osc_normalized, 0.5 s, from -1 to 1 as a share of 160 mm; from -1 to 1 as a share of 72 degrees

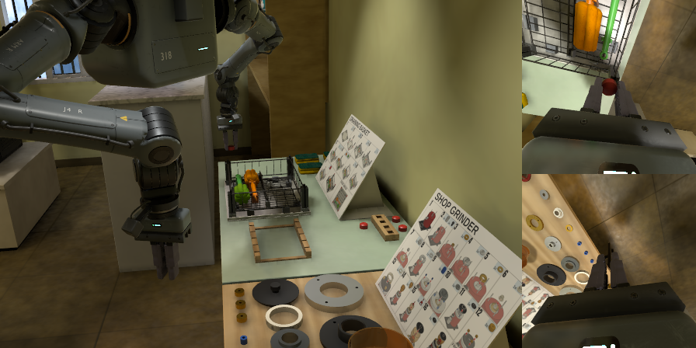R 250 -313 251, 0 0 -100, -94 -34 1, 12. L -256 643 172, 0 -1 -100, -76 -65 0, 26. Base. Camera 853 -933 742, -50 80 -34, 86 51 -4

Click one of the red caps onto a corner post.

[0.000, 0.000, 0.000, 0.000, 0.000, 0.000, 0.75, -0.142, 0.015, -0.124, -0.002, -0.002, -0.045, 1.00, 0.000, 0.000, 0.000]
